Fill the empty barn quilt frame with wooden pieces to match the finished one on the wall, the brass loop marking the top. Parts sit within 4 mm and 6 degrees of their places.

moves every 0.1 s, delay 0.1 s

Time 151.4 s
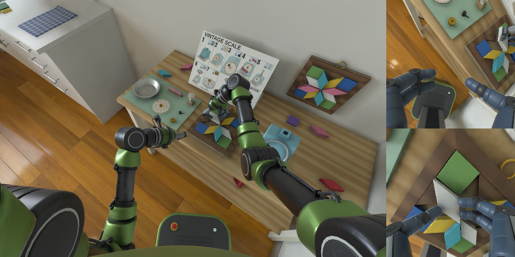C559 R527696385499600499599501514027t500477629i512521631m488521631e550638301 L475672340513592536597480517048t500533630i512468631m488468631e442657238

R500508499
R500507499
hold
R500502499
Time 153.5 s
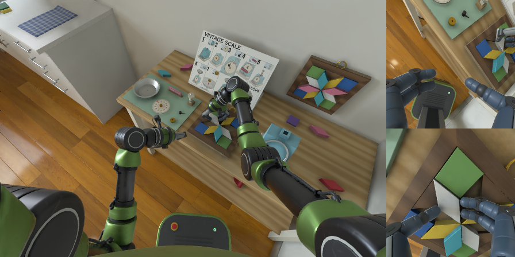C559 R527699385499600499599501514033t500475630i512524631m488524631e550638302 L475672340513592536597480517048t500533630i512468631m488468631e442657238

R511480502509494501500
R517481503516490501500
R525482505523485500500
R531482505527481498500
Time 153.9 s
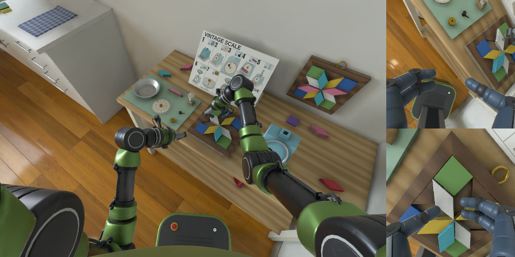C559 R531694386498600510598500521033t500475630i512524631m488524631e552640299 L475672340513592536597480517048t500533630i512468631m488468631e442657238

R537481506529478495500
R542480507528475491500
R546480507524473486500
R549481507520471482500
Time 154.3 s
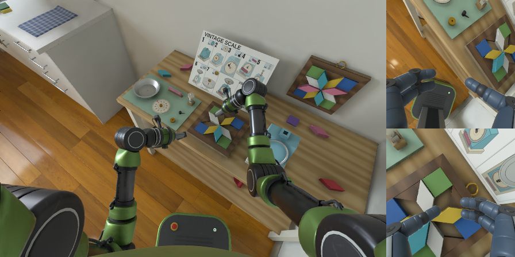C559 R542688389497592538590485542033t500475630i512524631m488524631e555646290 L475672341513592536597480517048t500533630i512468631m488468631e442657238

R550483507517471479500
R551485506515471477500
R551487506514472475500
R551489505512472473500
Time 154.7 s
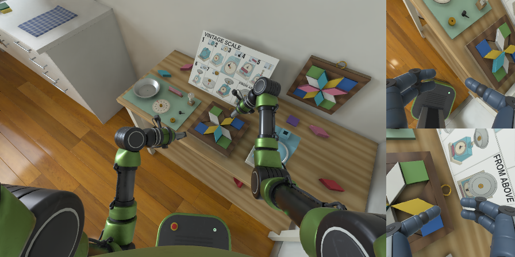C559 R558682392502583555567458561033t500475630i512524631m488524631e558647288 L475672341513592536597480517048t500533630i512468631m488468631e442657238

R551491505509473471500
R551493504506473470500
R551494502501473470500
R551495501497473470500
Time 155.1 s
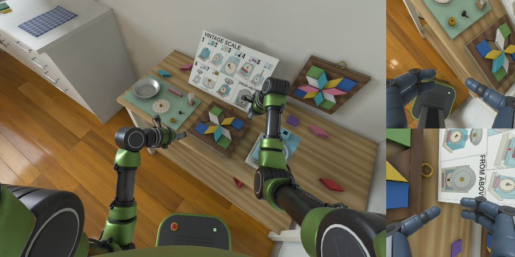C559 R574680394508576565530436571033t500475630i512524631m488524631e561647287 L475672341513592536597480517048t500533630i512468631m488468631e442657238

R549495499493473471500
R547496497489473472500
R546497496485473474500
R544498496483472476500
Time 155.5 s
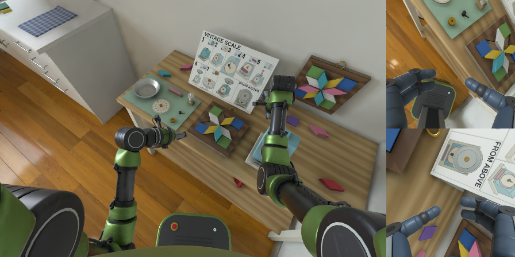C559 R590679393512577562488439578033t500475630i512524631m488524631e563646290 L475672341513592536597480517048t500533630i512468631m488468631e442657238

R543499495482472478500
R543500495482471478500
R544501494483470478500
R545502493485469478500
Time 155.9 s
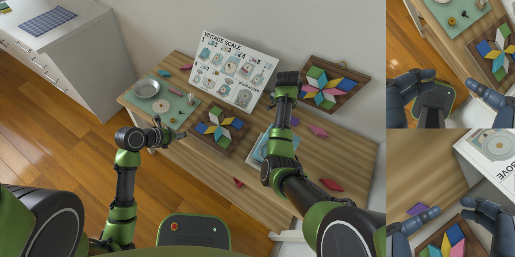C559 R604679392514585551451461578033t500475630i512524631m488524631e566642295 L475672341513592536597480517048t500533630i512468631m488468631e442657238

R546502491487468478500
R549502488489468478500
R550504485490467478500
R552505481491467478500
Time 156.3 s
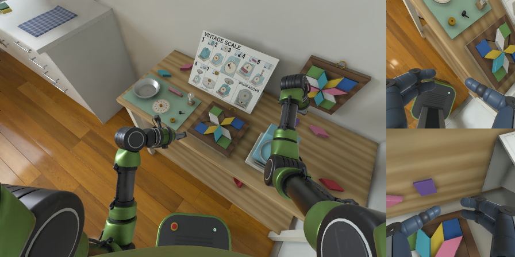C559 R618680389518588544421486560033t500475630i512524631m488524631e569642294 L475672340513592536597480517048t500533630i512468631m488468631e442657238

R553507478491467478500
R554508475490467478500
R553510473488467480500
R551512472485468483500
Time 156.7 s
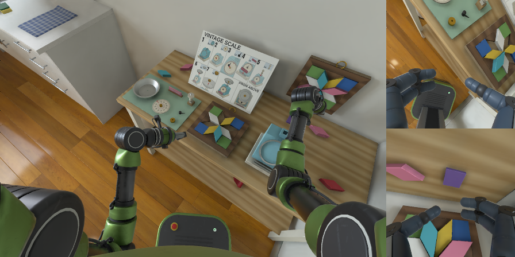C559 R635682383523588541405511528033t500475630i512524631m488524631e571646287 L475672341513592536597480517048t500533630i512468631m488468631e442657238

R548513474481469490500
R544514478477471497500
R540513482474474503500
R534512485473476508500
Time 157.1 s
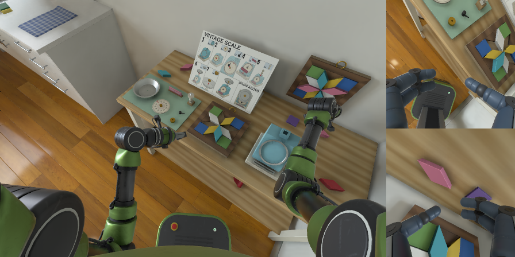C559 R650687375519594529403523491033t500475630i512524631m488524631e576647283 L475672341513592536597480517048t500533630i512468631m488468631e442657238

R528510488476480510500
R521509490480483511500
R514509492485488509500
R509509494490492507500
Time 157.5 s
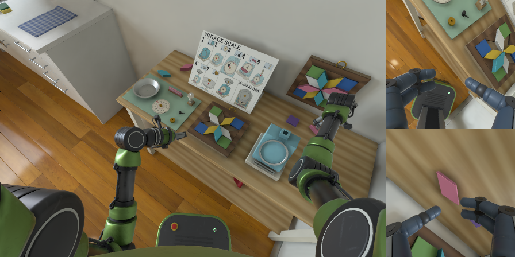C559 R658691371505600507406507466033t500475630i512524631m488524631e587638290 L475672341513592536597480517048t500533630i512468631m488468631e441657238

R505507495
R502503497
hold
hold
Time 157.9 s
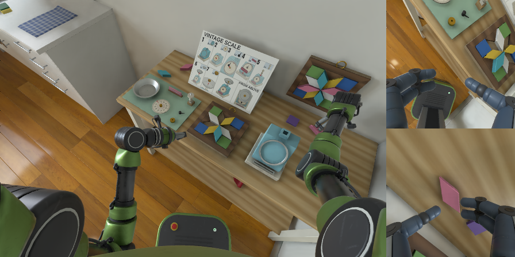C559 R660694370500600500408500461033t500475630i512524631m488524631e592634294 L475672341513592536597480517048t500533630i512468631m488468631e441657238

hold
R498505500
R498512500
R497520499
R498523499
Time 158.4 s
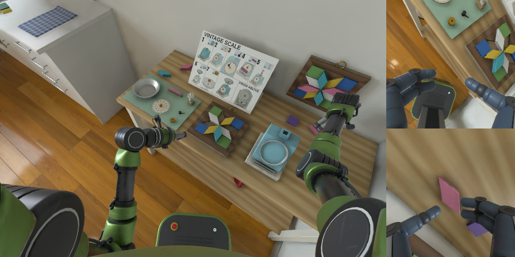C559 R660696370500600500408500461033t500475630i512524631m488524631e592634294 L475672341513592536597480517048t500533630i512468631m488468631e442657238

R498520499
R499515499
R499509499
hold
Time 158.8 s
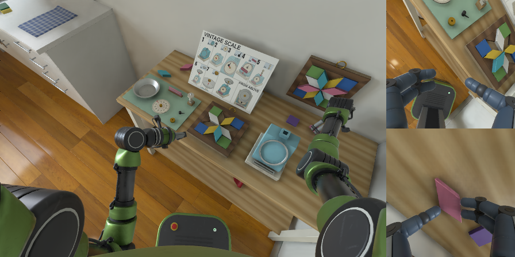C559 R660702370500600500408500461033t500475630i512524631m488524631e592633294 L475672341513592536597480517048t500533630i512468631m488468631e441657238

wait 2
Ri500495500m500495500
hold
Rt500501499i500499499m500499499
Rt500505497i500499498m500499498
R499499499
R499498499t500505498i500498499
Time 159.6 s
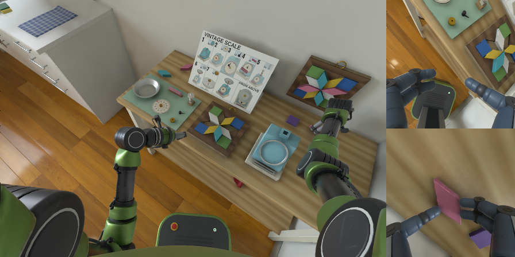C559 R660703370500600500408500461030t500476629i512522630m488522630e592633295 L475672341513592536597480517048t500533630i512468631m488468631e442657238

R499497499t500503500m500498500
R499496499i500498500
R499495499t500503499i500497499m500497499
R499494499t500504499i500496499m500496499
R499493499t500505498
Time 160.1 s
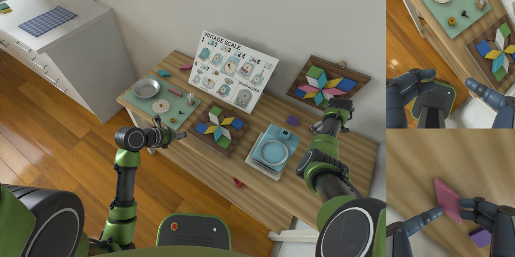C559 R660702370500600500408500461027t500478628i512522630m488522630e592633294 L475672341513592536597480517048t500533630i512468631m488468631e442657238

Ri500495499
Rt500507497i500495498m500495498
Ri500494498
R499498500t500508497m500494498
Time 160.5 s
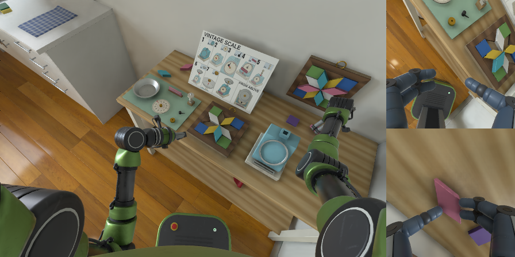C559 R660701370500600500408500461027t500478629i512522631m488522630e592634294 L475672341513592536597480517048t500533630i512468631m488468631e442657238

hold
Rt500509495i500493497m500493497
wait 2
R497491499
R494484499502499498500
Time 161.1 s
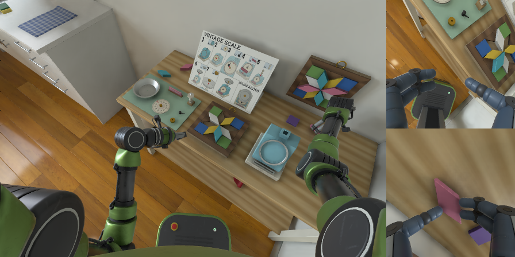C559 R660701370500600500408500461027t500478628i512522631m488522630e592633294 L475672341513592536597480517048t500533630i512468631m488468631e441657238

R486478498506499496500
R477474496510498492500
R466470495514497489500
R457464495517495487500
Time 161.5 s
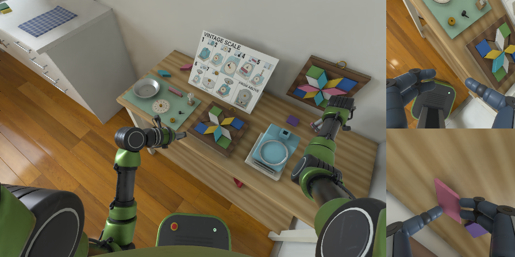C559 R656696370503600505408505461027t500478628i512522631m488522630e587638290 L475672340513592536597480517048t500533630i512468631m488468631e441657238

R450458497519494487500
R445454499519493487500
R442451500517492489500
R440451501514492491500
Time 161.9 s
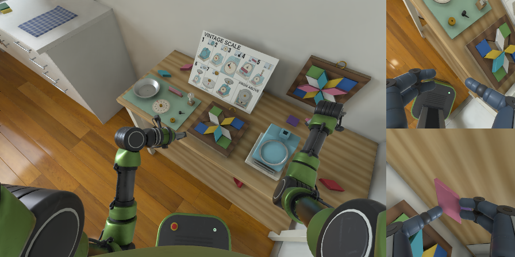C559 R643684370517596524413525458027t500478628i512522631m488522631e574650277 L475672341513592536597480517048t500533630i512468631m488468631e442657238

R440451501511491494500
R439452500507491497500
R438453500504491500500
R436456500501490501500
